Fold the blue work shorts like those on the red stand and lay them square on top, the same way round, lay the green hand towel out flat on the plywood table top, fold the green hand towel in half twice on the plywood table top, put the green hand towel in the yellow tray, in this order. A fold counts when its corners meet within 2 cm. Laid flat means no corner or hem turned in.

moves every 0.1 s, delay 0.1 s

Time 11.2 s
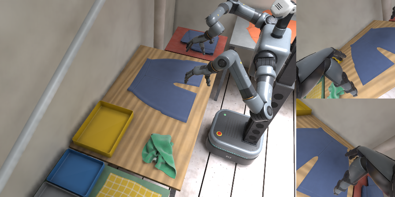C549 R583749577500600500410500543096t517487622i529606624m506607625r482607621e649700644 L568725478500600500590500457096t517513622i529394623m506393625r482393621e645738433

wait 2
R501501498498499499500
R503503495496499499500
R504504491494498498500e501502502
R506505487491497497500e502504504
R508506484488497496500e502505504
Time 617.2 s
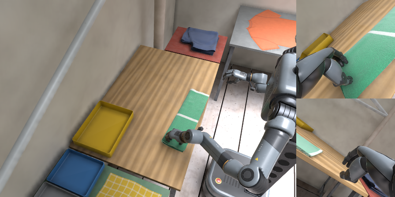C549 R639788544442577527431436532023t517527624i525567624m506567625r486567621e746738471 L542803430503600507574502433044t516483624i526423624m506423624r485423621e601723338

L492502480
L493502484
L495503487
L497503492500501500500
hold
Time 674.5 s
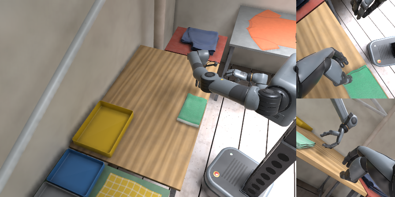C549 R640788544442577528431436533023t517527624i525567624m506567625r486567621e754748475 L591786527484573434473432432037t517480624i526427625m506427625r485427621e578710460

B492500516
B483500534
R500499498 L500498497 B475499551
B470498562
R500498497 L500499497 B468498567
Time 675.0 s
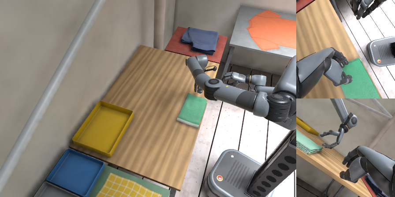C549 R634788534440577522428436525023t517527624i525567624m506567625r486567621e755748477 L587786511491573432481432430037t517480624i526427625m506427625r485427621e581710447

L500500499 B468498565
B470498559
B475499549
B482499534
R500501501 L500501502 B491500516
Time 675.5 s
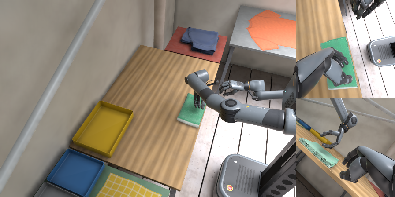C549 R626788511436577508424436509023t517527624i525567624m506567625r486567621e756748483 L586786479506573432497432427037t517480624i526427625m506427625r485427621e594710414

R500501503
R499502503
L499501502
hold
hold
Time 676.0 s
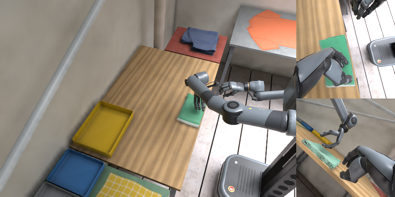C549 R626789511436577507424436508023t517527624i525567624m506567625r486567621e757748484 L586786478507573432498432427037t517480624i526427625m506427625r485427621e596710411

L500499499
hold
hold
hold
hold
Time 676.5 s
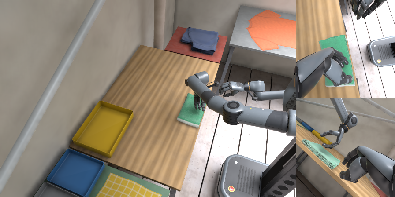C549 R626788511436577507424436508023t517527624i525567624m506567625r486567621e757748484 L586786478507573432498432427037t517480624i526427625m506427625r485427621e596710411

Le499494502
Le498486504
L500500501e498482506
Le499481506
Le500481506
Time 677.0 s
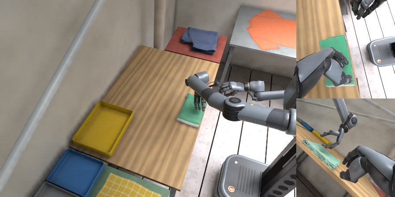C549 R626788510436577507424436508023t517527624i525567624m506567625r486567621e757748484 L586786478507573432498432427037t517480624i526427625m506427625r485427621e596705412

L501499500e501480507
Le501483509
L500499501501500500500t500501500i500498500m500498500r500498500e502482506
L500498500502499501500t500507500i501493500m500493500r499492500e499486502
L500495499504498502500t500512500i501488500m500488500r499487500e496486491
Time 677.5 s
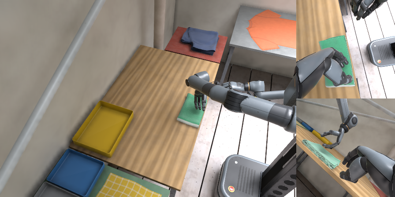C549 R626788510436577507424436508023t517527624i525567624m506567625r486567621e757748484 L586786478507573432498432427038t517481624i526426625m506425625r485426621e596695416

Re500500499 L501493497508497502500t500516500i501484500m500484500r499485500e491486483
L501490498511496503500t500518500i502483500m500483500r498483500
L503490497512495504500t500518499i502483500m500482500r499484500
L504488498514495504500t500516498i501486499m500484500r499487500e492476475
L505489499515495504500i501491498r499492500e500460487
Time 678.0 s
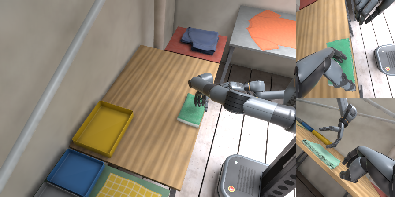C549 R626788510436577507424436508023t517527624i525567624m506567625r486567621e757748484 L587782477507584447507446416089t516506623i528400625m506400625r483401621e592686408

L504490498514494504500r499494500e507452497
L503491498514493504500e510457500
L503493498514494504500e511464499
L502494497515494504500e511470499
L502495497515494504500e509476499
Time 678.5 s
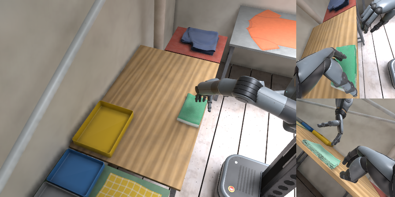C549 R626788510436577507424436508023t517527624i525567624m506567625r486567621e757748484 L589778477505596472520472406096t516513622i529398625m506393625r482393621e595665404

L503496497514494504500
L504496498514494504500
L504497498514494504500
L503498498514495505500e502496498
L503499498515495505500e495504491
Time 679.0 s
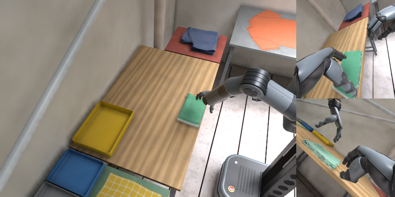C549 R626788510436577507424436508023t517527624i525567624m506567625r486567621e757748484 L590776476499600499532499405096t516513622i529398625m506393625r482393621e599655404

L503500498515494505500e491510487
L503501498512492505500e491512491
L503502500509490507500e494512499
L505503502508488508500e495514505
L506504502508488508500e494518505
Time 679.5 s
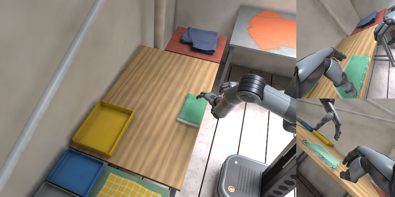C549 R626788510436577507424436508023t517527624i525567624m506567625r486567621e757748484 L591776476487597520544524414096t516513622i529398625m506393625r482393621e596659400

L506504502508488508500e493524505
L505506502508488508500e491530504
L505508503508488508500e491536504
L505508504507488508500e492540503
L506509504507488508500e494544503
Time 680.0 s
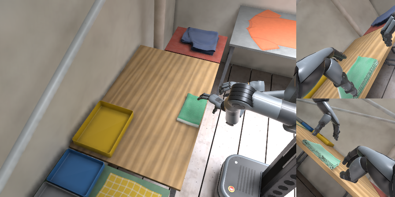C549 R626788510436577507424436508023t517527624i525567624m506567625r486567621e757748484 L594779478468590529557543430096t516513622i529398625m506393625r482393621e592673403

L506510504508488508500e496547503
L505512504508488508500e500551503
L505513503508488508500e504551504
L505513503508488508500e507551502
L504514503507488508500e511551502
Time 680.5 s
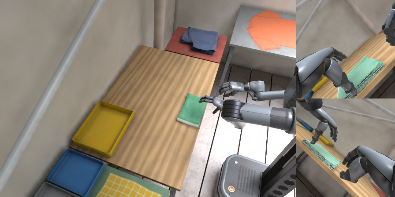C549 R626788510436577507424436508023t517527624i525567624m506567625r486567621e757748484 L596784481449580532563560451096t516513622i529398625m506393625r482393621e591698404

L503515502507488509500e515550502
L503516502508489508500e518548501
L500521502506491506500e519545497
L495528502504494504500e520541493
L490530503502497502500e519536491
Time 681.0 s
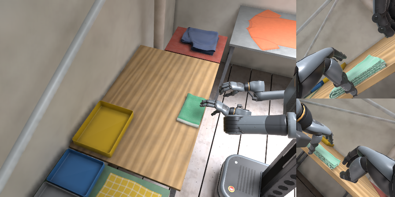C549 R626788510436577507424436508023t517527624i525567624m506567625r486567621e757748484 L597793482433568529562573472096t516513622i529398625m506393625r482393621e599724404

L488530504e517530490
L489525503e513520493
L492518502500501500500e509513496
L496510501e505508497
hold
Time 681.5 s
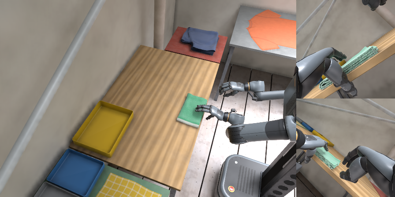C549 R626788510436577507424436508023t517527624i525567624m506567625r486567621e757748484 L592806484431567529562574474096t516513622i529398625m506393625r482393621e608738400

hold
hold
L500501500
L499502498
L499504497
L498504496
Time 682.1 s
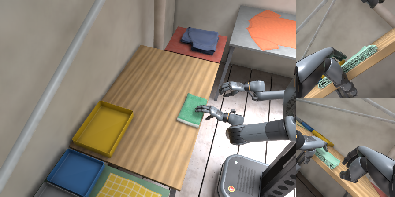C549 R626788510436577507424436508023t517527624i525567624m506567625r486567621e757748484 L591807484432567529562574474096t516513622i529398625m506393625r482393621e608739400

L498504497
L499503498
L500502500
L500502500
L500502500e504505497
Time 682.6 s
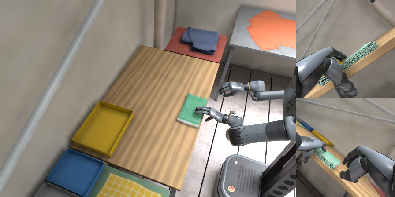C549 R626788510436577507424436508023t517527624i525567624m506567625r486567621e757748484 L591809483432567529562574474096t516513622i529398625m506393625r482393621e608740399

L500503500e505507495
L500503499e504506496
L500502500
L500502500
L500502500
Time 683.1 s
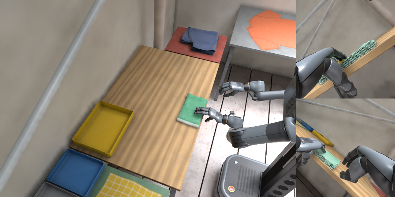C549 R626788510436577507424436508023t517527624i525567624m506567625r486567621e757748484 L591810483432567529562574474096t516513622i529398625m506393625r482393621e610742397

L500502499
L500502500
L500502500
L500502500
L501503500
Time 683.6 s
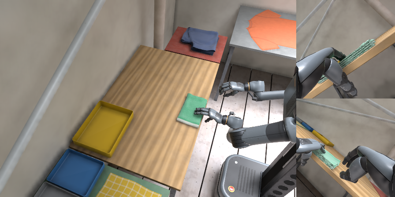C549 R626788510436577507424436508023t517527624i525567624m506567625r486567621e757748484 L591811483432567529562574474096t516513622i529398625m506393625r482393621e611743398

hold
L500502500i500495498
L499502500
L500503500i501495498
Li501495498
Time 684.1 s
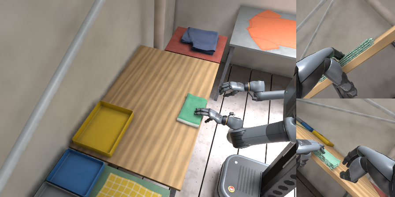C549 R626788510436577507424436508023t517527624i525567624m506567625r486567621e757748484 L591812483432567529562574474096t516513622i529396624m506393625r482393621e611743398

hold
Li500496498
Lm500501499
Li500496498
hold
L500501500
L500502500
L500502500m500501501
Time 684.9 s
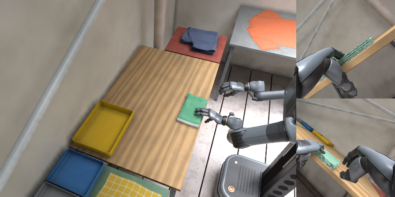C549 R626788510436577507424436508023t517527624i525567624m506567625r486567621e757748484 L591813483431567529562574474096t516513622i529394623m506393624r482393621e612744398

hold
hold
L500502500
Lr500501499
L500501500
L501501499
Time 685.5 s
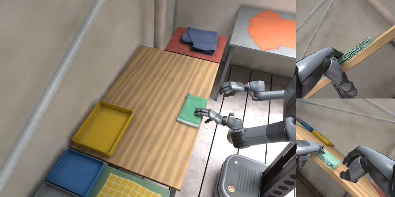C549 R626788510436577507424436508023t517527624i525567624m506567625r486567621e757748484 L591813483431567529561575474096t516513622i529394623m506392625r482392621e612744398

L502501499m500502500
L503501499r500501501
L504501498i500498499
L505501498
L505501498m500503501
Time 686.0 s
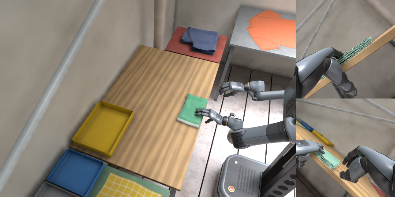C549 R626788510436577507424436508023t517527624i525567624m506567625r486567621e757748484 L592813482431567529562575474096t516513622i529393623m506392624r482393621e612744398

L505501498
L504502498
L503501498i500498498
L503501499
Li500497498
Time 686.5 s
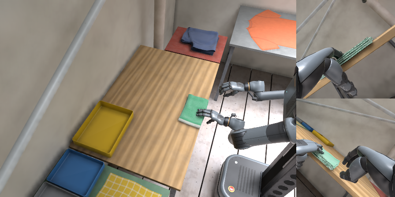C549 R626788510436577507424436508023t517527624i525567624m506567625r486567621e757748484 L594814481431567529561575474096t516513622i529393623m506392625r482393621e613745397

Lm500504501
L501501499
Li500497498
hold
Li500497498m500504500
Li500497498r500502501
L502502499i500497498
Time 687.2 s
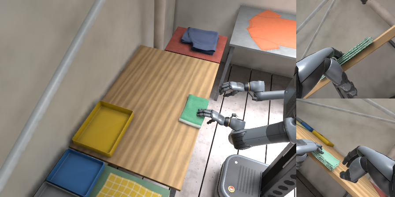C549 R626788510436577507424436508023t517527624i525567624m506567625r486567621e757748484 L595814481431567529561575474096t516513622i529393623m506393625r482393621e613745397

L503501499i500497498
L504501498i500497498
L505501498i500497498
L506502497i500497498
L506502497i500497498r500501500
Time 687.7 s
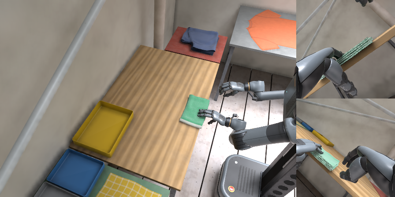C549 R626788510436577507424436508023t517527624i525567624m506567625r486567621e757748484 L596814480431567529561575474096t516513622i529392623m506393624r482393621e613745397

L506501497i500497498m500504501
L506501498i500497498
L506502498
L505502498i500497498
L505501498i500497498
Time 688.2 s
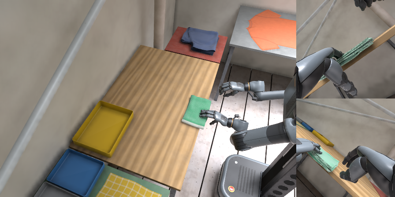C549 R626788510436577507424436508023t517527624i525567624m506567625r486567621e757748484 L599814479431567529561575474096t516513622i529392623m506393624r482393621e614746396

L504501498
L503501498
hold
L501502499
hold
hold
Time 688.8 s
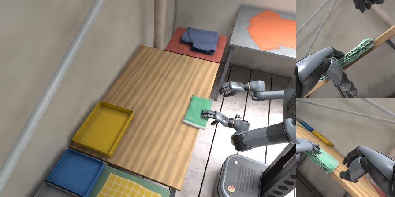C549 R626788510436577507424436508023t517527624i525567624m506567625r486567621e757748484 L601814479431567529561575474096t516513622i529392623m506393624r482393621e614747396

Lm500505501
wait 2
Re499502496
Rt500499500i500501500m500501500r500501500
R500500500500501499500t500493500i501506500m500506500r499506500 L500500499
R499499500499502499500t500488500i501512500m500512500r499511500 L500498499
R497498501499503498500t500484500i501516500m500516500r499512500 L500496500e501502494
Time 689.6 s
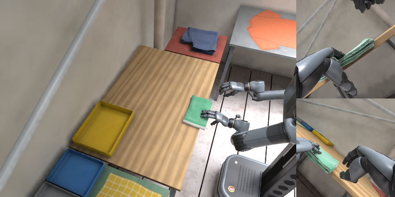C549 R626788510437577508423436508026t517526624i525568625m506569625r485569621e757749483 L601813479431567529561575474096t516513622i529392623m506393625r482393621e614747396

R496497501499504497500t500482500i502517500m500517500r499514500 L500494500e501503492
R496497501500506496500t500482500i502517500m500517500r498517500 L500492500i500497499e499501494
R496498501499507495500t500483500i502517500m500517500r498520500e498499513 L500490500i500501500r500499500
R495498501499507495500t500483498i502516499m500517500r498517500e497499518 L499491500499500500500m500500499
R495499501499507495500t500488498m500512500e496501514 L499494500i500502501m500497499
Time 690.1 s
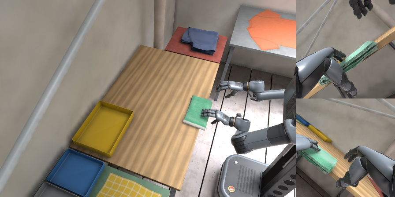C549 R624787511443581512421441516079t517499624i528595625m506595625r483593622e756749487 L601810479432567529562574474096t516513622i529392623m506397625r482394621e613747393

R495500500499507496500i501505499r499507499e494504504 L498496497m500496500
R495501498500506498500e493507494 L495496492m500497500
R495502497500505500500e493508487 L493497488
R495503497500504500500 L492498488
R495503498500503500500 L492499488
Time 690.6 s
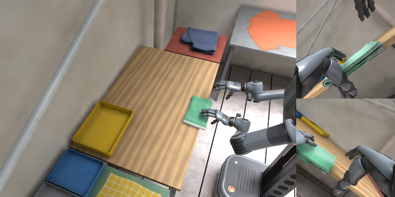C549 R622788511448584517420446527096t517487622i529606624m506606625r482606621e753751487 L599807476432567529562574473096t516513622i529394623m506393625r482393621e610745390

R496503498500503500500 L493499489
R496503497500503500500 L492499488
R496503497500503500500 L492499488
R495504497500504500500 L492499488
R495505497500504500500e492505487 L492499488
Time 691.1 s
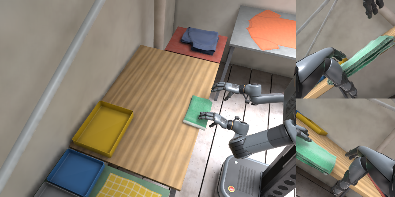C549 R619789510450584520422446531096t517487622i529606624m506606625r482606621e749754482 L595807469432567529562574473096t516513622i529394623m506393625r482393621e607743384

R494506497501503501500e492505488 L492500489
R493508496501502502500e491505484 L492500490
R492507497502502504500e488505472 L493500492
R493509496502501505500e485503459 L494500493
R494515493501499503500e491503481 L495500495
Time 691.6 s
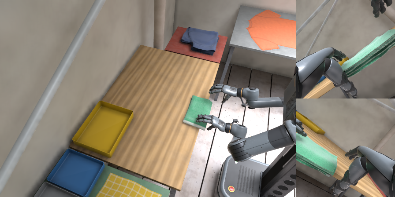C549 R615792509448582525426443534096t517487622i529606624m506607625r482606621e744757472 L590807464432567528562574473096t516513622i529394623m506393625r482393621e605740379

R494516493501498503500e500503527 L495500496
R494513497502499504500e504502550 L495500497
R494511498501499505500e500501545 L496500498
R493511496501498505500e495501534 L496500498
R492511495501498504500e492501527 L495500497
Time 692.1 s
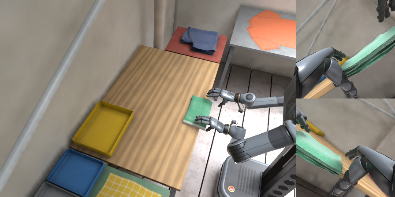C549 R612800506442577526430437532096t517487622i529606624m506607625r482606621e742758481 L588807462432568528562574473096t516513622i529394623m506393625r482393621e604739378

R492510495502499504500 L494499497
R491510496502499505500 L495500499
R490509497501499504500 L495500501
R488506498501499504500 L494500501
R487504498 L494499501
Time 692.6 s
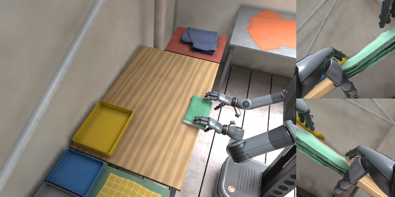C549 R607805504436571527434430528096t517487622i529606624m506607625r482606621e737759493 L585807461432568528562574473096t516513622i529394623m506393625r482393621e603738377

R487503498501500502500 L494500502
R487503498501500502500 L494500502e498498504
R488502500501500502500 L495500502e497497504
R490501501 L496500502
R493501500500500501500 L497500502
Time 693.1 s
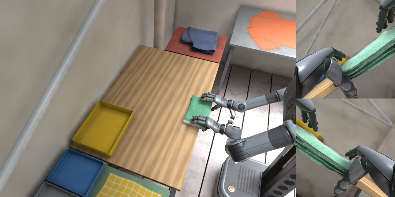C549 R600807504432568529438426526096t517487622i529606624m506607625r482606621e729762496 L582807462432567528562574473096t516513622i529394623m506393625r482393621e602737378

L498499501
R499500500
hold
hold
Ri500499500r500498500 Li500501500r500501500
R499499500t500506502i499494502m500494500r501493500 L501500499501500501500t500495502i499506502m500506500r501506500
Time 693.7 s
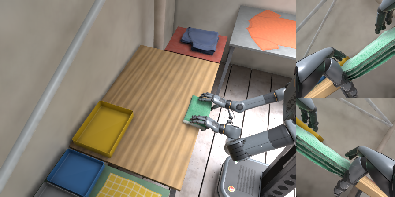C549 R598807504432567529438426526096t517487622i529606624m506607625r482606621e727762496 L581807463432568528562574473096t516513622i529394623m506393625r482393621e602737378

R498498501t500511502i499489501m500489500r501488500 L502499499t500489502i499511501m500511500r501512500
R498498501t500512502i499490500m500489500r501487500 Lt500488502i499515501m500512500r501511500
R498498501t500512500i499492499m500489500r501487500 L499499501t500489501m500512500r501511500
R498498501t500509499i499491499m500489499r501487500 L498498501i499510500m500512500r501511500
R498498501t500509500i499489500m500488500r501487500 Li499511500m500512500r501511500
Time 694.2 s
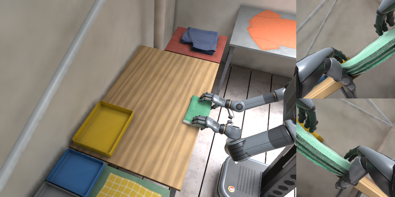C549 R597806504432567529438426526076t517500624i528592625m506594625r483591621e727762496 L581806463431567529561575474076t517501625i528409625m506407625r483406621e602737378

R500498500t500511500i499488500m500488500r500495500 L500498500t500505499i499511500m500512500r501511500
R502497499t500505500i500499500m500500501r500499500 L502497499t500501500i500500499m500501500r501506500
R503496499t500510500i500499500m500501500r500499500 L503497499t500492500i500501499m500501499r500505500
R502496500t500509500i500499500m500500499r500497500 L503497499t501489500i500501500
R502497500t500508500m500498499 L503497499t500501499i500505500m500505500r500503500
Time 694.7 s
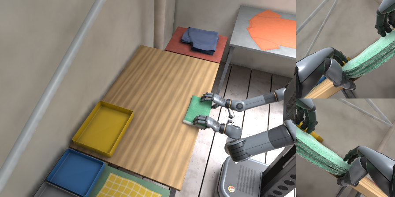C549 R598805504432567529438426526057t517509624i527582625m506584625r484581621e728762495 L582805462431567529561575474064t517498624i527418624m506418625r484420621e602736378

R502496499t500507500i500497500m500497500r500497500 L502497499t500500499
Rt500507499i500497499m500497500r500497500 L501498500t500495499
Rt500506499i500497499m500497500r500497500 Lt500489500
Rt501506500i500497500m500497500r500496500 Lt500493500i500504500m500503500r500503500
R500500500t501506500i500497500m500497500 Lt501484499i499512499m500508499r501508500
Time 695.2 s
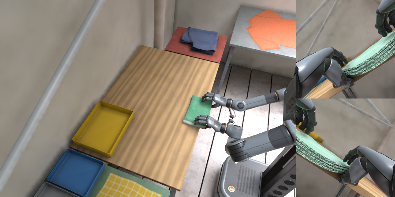C549 R598804504432567529438426526046t517516623i526577624m506579624r485576621e729762495 L582804462431567529561575474050t517489624i526423624m506423624r485423621e602736377

Ri500497500r500497500 Lt501487499r501508500
Rt501500500i500501500m500499500r500504500 Lt500497500i500495500m500497500r500497500
Rt500499500
hold
Rr500501500 L498500500
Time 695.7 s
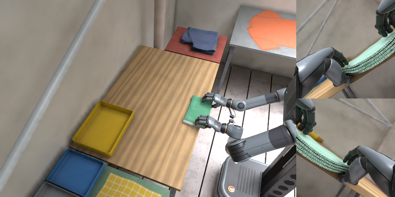C549 R599804503432567529438426526043t517516624i526575624m506577624r485576621e729762495 L583804462431567529562574474041t517484624i526426624m506425624r485425621e602736377

hold
R500500500t500501500 L499500500
R501500499 L500499499
R502499499 L501498499
R503498499 L502498499
R503498499 L502497499
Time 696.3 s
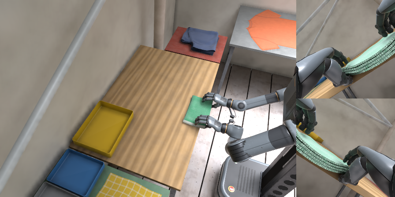C549 R599803503432567529438426526044t517516624i526576624m506577624r485577621e730762495 L583803462431567529562574474044t517484624i526423624m506423624r485423621e602736377

R503497499 L503496499
R502496499 L503496499
R501496500 L502496499
R501496500 L501497499
R501497500 L501497500
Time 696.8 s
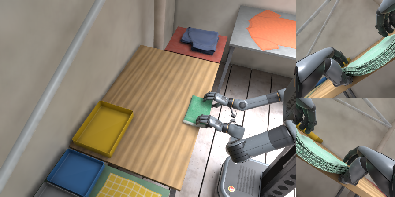C549 R600801503432567529438426526043t517516624i526576624m506577624r485577621e731761494 L584801461431567529561574474043t517483624i526423624m506423624r485423621e601735376

R501498499 L501498500
R500498499 L501498500
R500499500
hold
hold
hold
